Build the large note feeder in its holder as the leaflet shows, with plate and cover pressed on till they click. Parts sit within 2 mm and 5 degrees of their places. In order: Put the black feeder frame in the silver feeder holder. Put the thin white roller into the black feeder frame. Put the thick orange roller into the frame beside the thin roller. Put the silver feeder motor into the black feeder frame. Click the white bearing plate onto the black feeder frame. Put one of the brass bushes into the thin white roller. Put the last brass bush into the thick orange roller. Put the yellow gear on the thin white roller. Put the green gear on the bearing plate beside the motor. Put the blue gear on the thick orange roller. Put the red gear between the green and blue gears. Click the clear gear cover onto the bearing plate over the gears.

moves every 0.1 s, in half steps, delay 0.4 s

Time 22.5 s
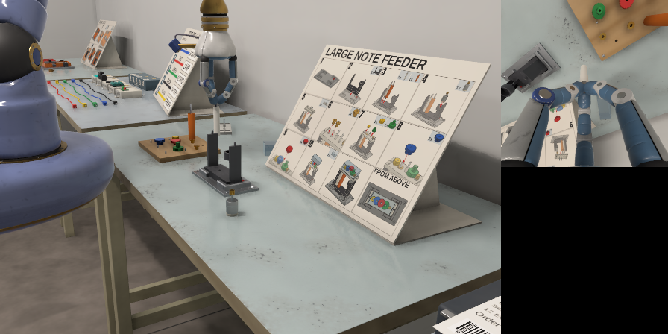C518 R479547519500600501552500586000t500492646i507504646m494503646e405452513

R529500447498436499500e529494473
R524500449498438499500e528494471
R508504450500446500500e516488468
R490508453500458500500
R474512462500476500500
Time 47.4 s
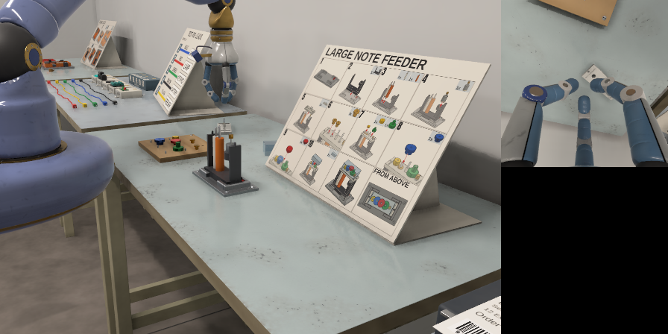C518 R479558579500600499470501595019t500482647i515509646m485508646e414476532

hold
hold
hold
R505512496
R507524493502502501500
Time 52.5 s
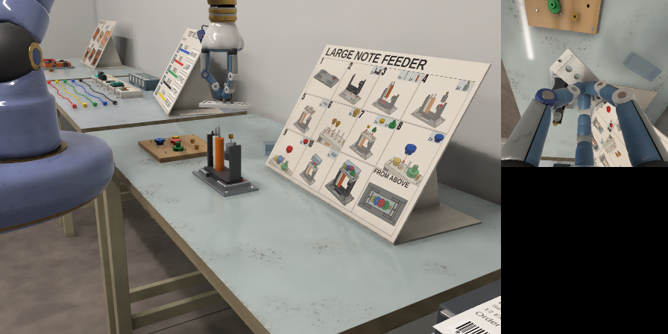C518 R483543513499600501600501503000t500494646i507504646m493504646e405459521

R504498419497558501500e533512500
R502510444498540499500e527512503
R501522469498522499500
R500518488
hold
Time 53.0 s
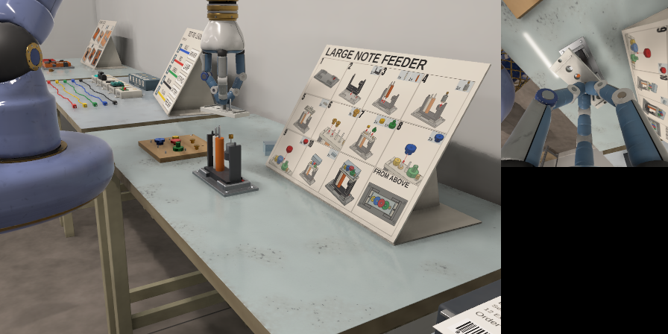C518 R484541491500600500587501450000t500494646i507504646m493504646e411460521

hold
hold
R498500499500502500500
R497502498503504499500
R496502500503506499500i491495495m508497496
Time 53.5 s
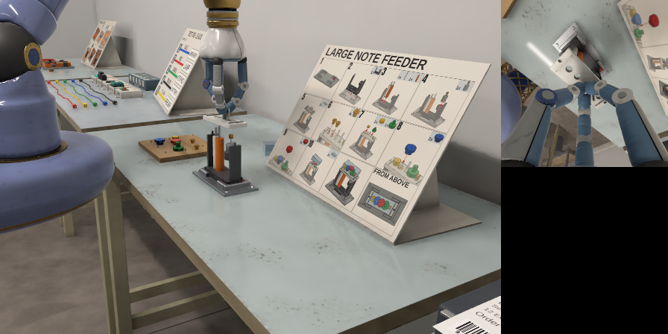C518 R484544483500600500575500434000t500494646i507504646m493504646e415462521

R497502501503506499500
R499504502
R500506500
R500512500
R500518500
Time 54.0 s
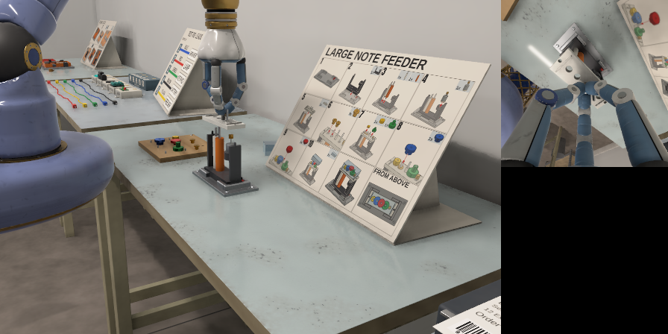C518 R484545483500600501573501431000t500494646i507504646m493504646e415462521

R500522500
R498522499
R498518499
R500514500
R502512501
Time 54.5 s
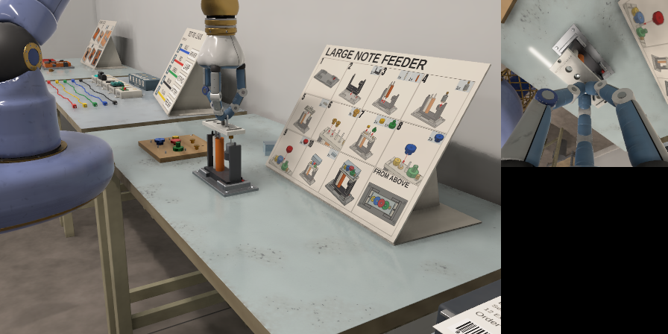C518 R484548483500600501572501431000t500494646i507504646m493504646e416463521

R500512500
hold
R499506502
hold
hold
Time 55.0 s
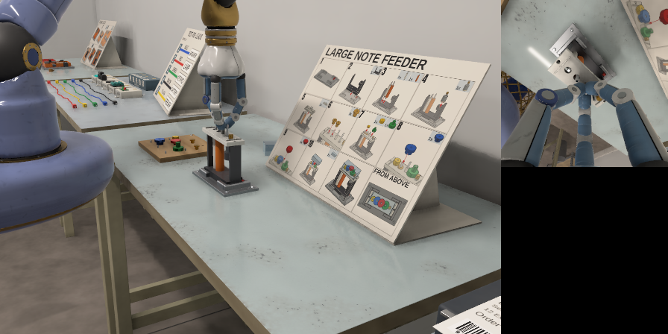C518 R484552483500600501572501431000t500494646i507504646m493505646e417464522

R499498502
R500490500
R500486500e496500500
R500482500t500504498i490495494m509495495e494500501
R500482500e494496498
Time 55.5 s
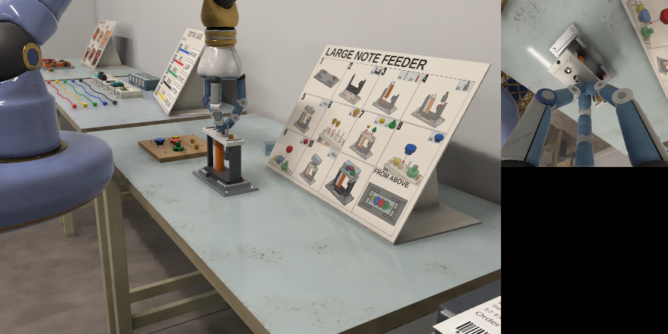C518 R484553483500600501572501431000t500495646i507504646m493505646e417464522

R500482500e495494497
R498482499e495494497
R498482499e497494498
Re498496499
R500496500
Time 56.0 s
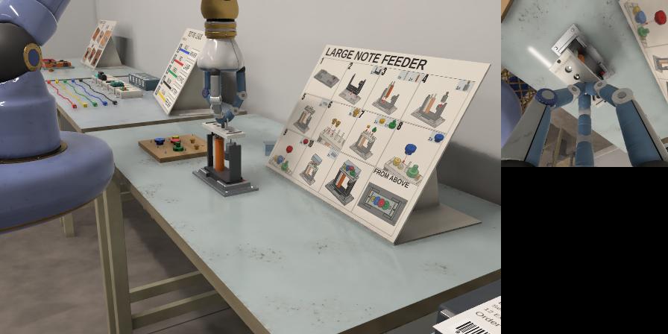C518 R484549483500600501572501431000t500494646i507504646m493504646e416463522

hold
hold
R500500500499502497500
R502500501
R501500503498502496500
R500502500498502496500
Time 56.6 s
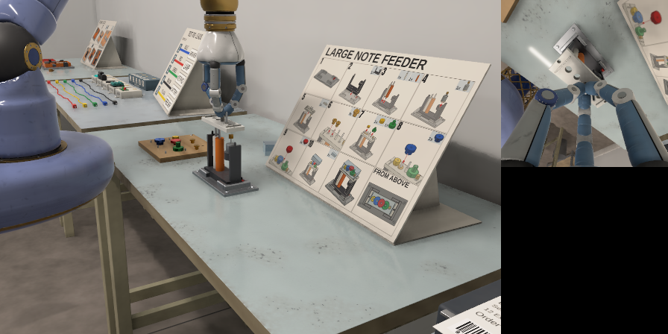C518 R483546483500600501572501431000t500494646i507504646m493504646e415462521

R500510500
R500518500
R500522500
R500520500
R500516500500502500500
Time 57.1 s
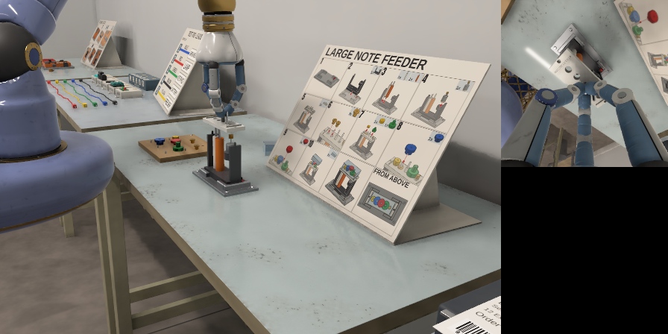C518 R484546483503600500571498429000t500494646i507504646m493504646e414463522

R500514500
R500512500
R500510500
R500506500
Ri490496495
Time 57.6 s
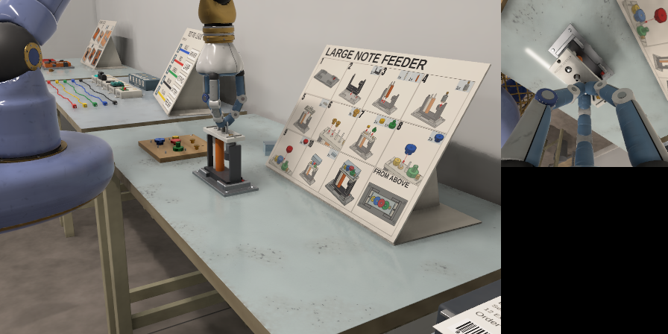C518 R484551483503600500570498429000t500494646i507504646m493504646e415464523

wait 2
Rt500510495i484493490m515492490
Rt500517490i476488482m523488483
R500508500t500519489i474486479m526486480
R500512500t500518489i474486479e506510506
R500516500
R500520500t500515490i473489480m526488480
R502524501t500517488i475488481m525487481
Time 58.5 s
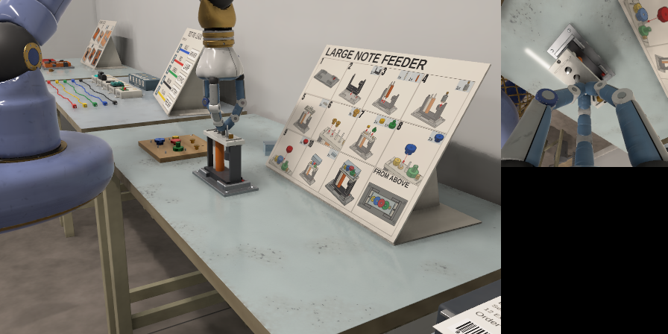C518 R484553483503600500570498429000t500495646i507504646m493504646e416464523

R502528501
hold
R502526501
R502520501
R502512501
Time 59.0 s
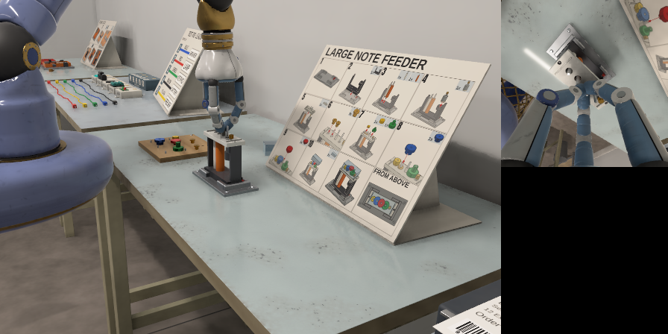C518 R483554483504600500570497429000t500497645i507502645m493502645e416465524

R502504501
R500496500
hold
R500498500t500514491i477489483m522488483
Rt500510494i481491487m518490487
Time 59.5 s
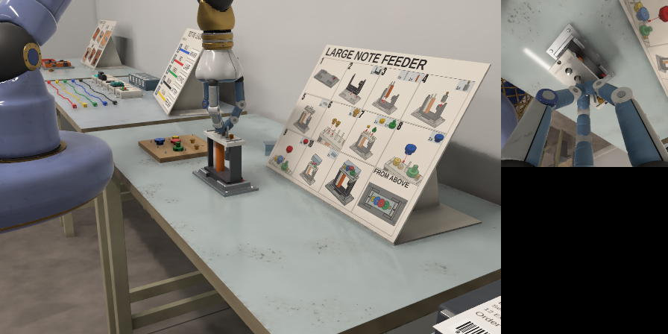C518 R483554483504600499570497429000t500496645i508501645m493502645e416465524

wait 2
R500504500
R500506500
R501506498t500512493i479491486m519490486
Rt500514492i477490484m522488484
Rt500516490i475489481m524487482
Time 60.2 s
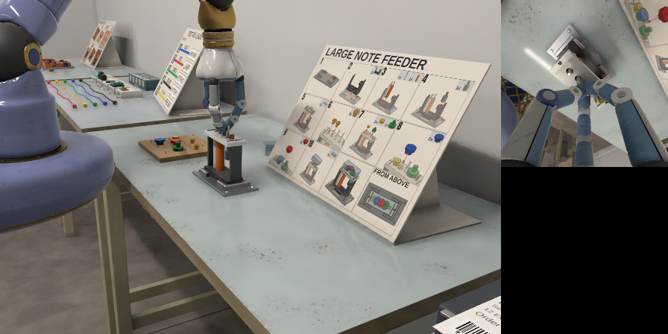C518 R484554483503600500570498429000t500497644i508502646m493503646e416465523

Rt500517489i474488480m525487480
Rt500513492i480491486m520490486
Rt500505498i493497496m507496496
Rt500499500i501500500m499500500
Rt500498500i501501500m499501500
Rt500498500i502502500m498502500
Rt500497500i502502500m498502500
Rt500493500i505505500m495504500
Rt500491501i505506501m494506501
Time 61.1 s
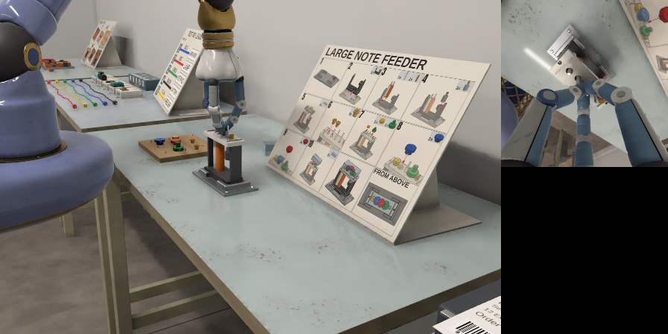C518 R483554483503600500570498429000t500496645i508501646m493502645e416465523

Rt500490501i503505501
Rt500491502m499502501
Rt500492502
Ri499500500
hold
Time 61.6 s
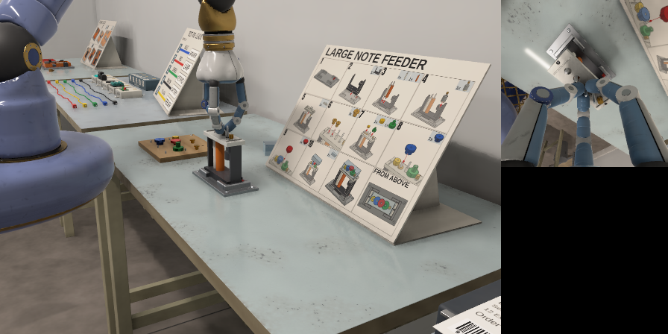C518 R484554483503600500570498429008t500490645i512505646m488505645e416465523

Rt500500501
Rt500501500
R500498500t500503500
R500488500t500503500
R500476500t500503500
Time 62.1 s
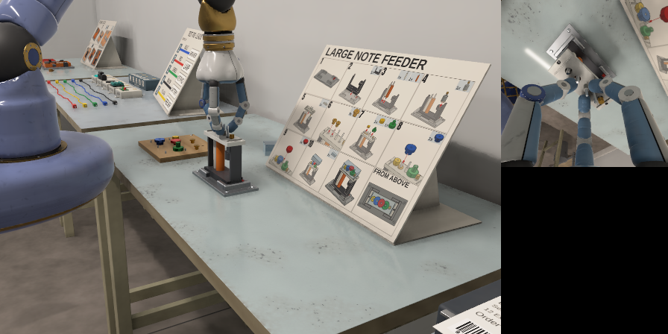C518 R484554483503600500570498429017t500480647i513507646m487507646e416465523

R500470500t500503500
R500474500
R498484499
hold
R500500500
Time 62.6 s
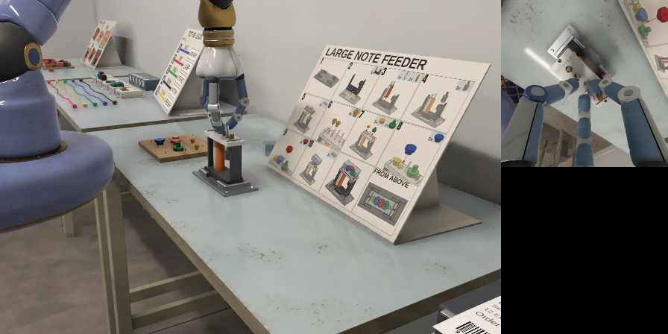C518 R484552483503600500570498429015t500483647i513507646m487507646e415464523

hold
Rt500499500i501501501
Rt500490503i509505504m492505504
Rt500469506i527516507m473516507
Rt500450503i546526503m454527503
Rt500448498i549528497m451528497
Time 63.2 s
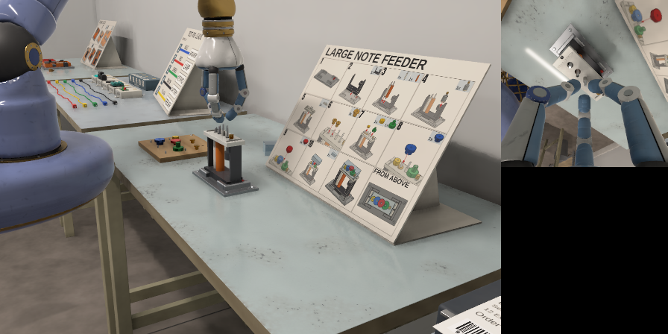C518 R483548483503600500570498429014t500485647i513507646m487507646e414463522

Rt500459493i536521493m464521493
Ri519511494m481511494
Rt500491497
hold
hold
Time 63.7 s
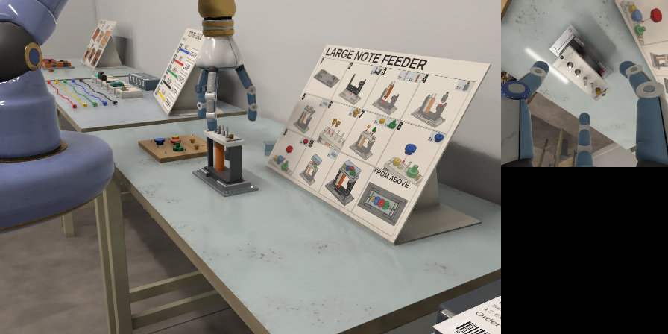C518 R483548483503600500570498429120t500432651i559534651m441534651e414463522

R499488502t500507500i498499500m502498500e495504504
R498478506500498500500t500514500i493496500m507496500
R496474509i490494500m511494500
R496478514500496500500t500510500i490495500m510494500
R492486528499494502500t500506500i491495500m510494500
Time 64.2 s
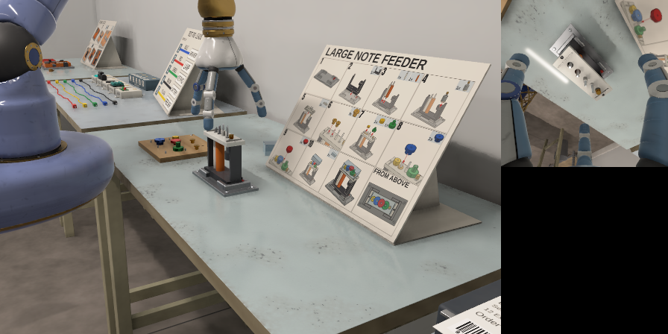C518 R483548483503600500570498429142t500417646i571541647m429541646e414463522

R484496544499490502500t500505500i491495500m510494500
R480502554499488502500t500504500i491495500m510494500
R480502554502488501500t500505500i491495500m510494500
R480504554502488501500t500507500i491495500m510494500e468508513
R480506554502488501500t500508500i491494500m510494500
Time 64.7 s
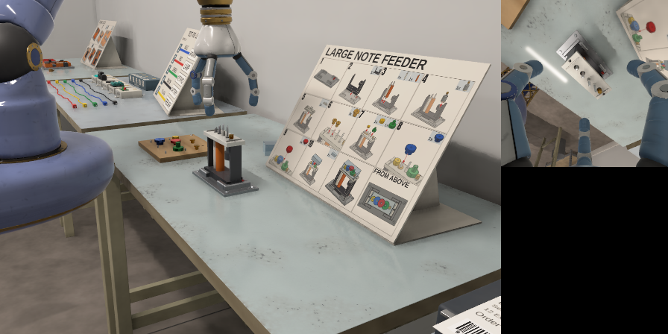C518 R482543488503600500573498432116t500434647i557533647m443533647e410462523

R481508555500488500500t500508500i491494500m510494497
R481510555499488502500t500508500i490494497m510494493
R480514554501488503500t500508500i490494492m510494489
R481516552502488501500t500508500i489494489m511494489
R481518552502488501500t500510495i490494488m510495492e476512511
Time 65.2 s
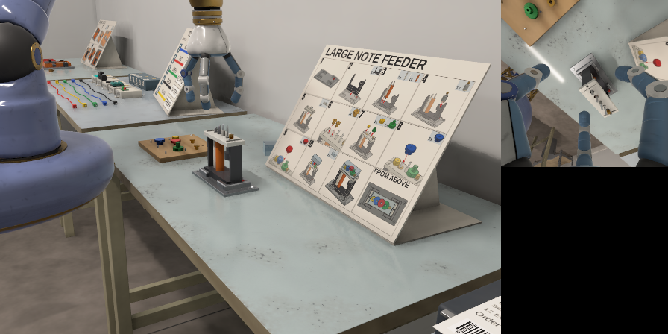C518 R477544501502600500580498439091t500442647i546526647m457525647e400464526

R483520553502488501500t500512491i490495493m510495496
R484524551502488501500t500512488i491495496m508495498
R483524549502490501500t500512490i492495499m505497500
R481526547500490500500t500509494i495497499m504497500
R481530547500490500500t500507497i495497499m504498500e484520514
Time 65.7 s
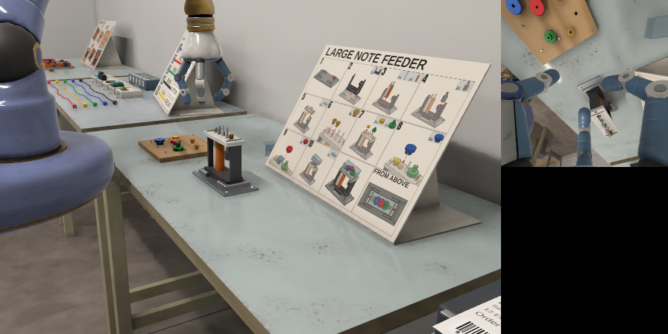C518 R471548517501600500586499450054t500457644i528516635m474515633e393466529

R484532547502490501500t500505499i496498500e487522513
R485532545502490501500t500505500
R484532544502490501500t500505500
R482530543502490501500t500502500
R485530542500490500500t500504498i494497497m506497497
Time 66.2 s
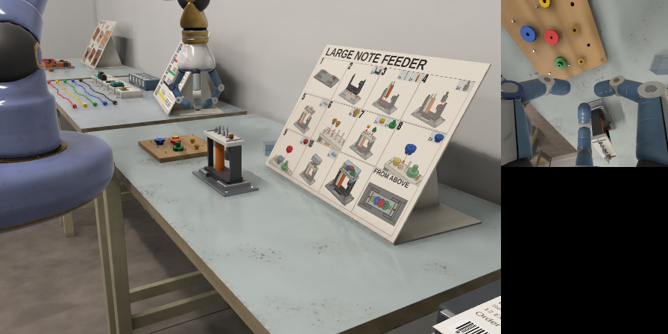C518 R467556530500600500591500458030t500473633i519510632m482510633e389470532

R487530539500490500500t500502500i500501500m499500500
R490528527t500503499i497498498m503498498
R495524516502496501500t500502501i503501501m497501501e498516511
R496522509i502501501m498501501
R497520508
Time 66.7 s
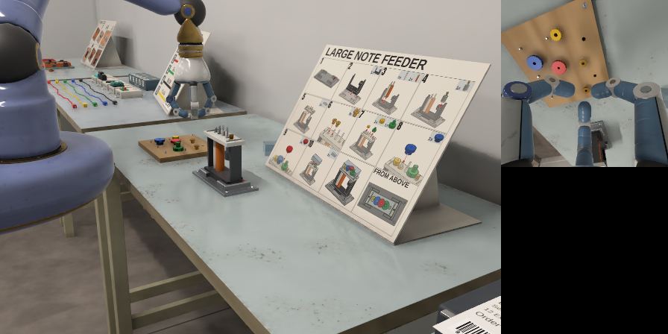C518 R463563541500600500594500466023t500478632i515509632m485509632e386475534

R498514503
R500504500
hold
hold
R501510498
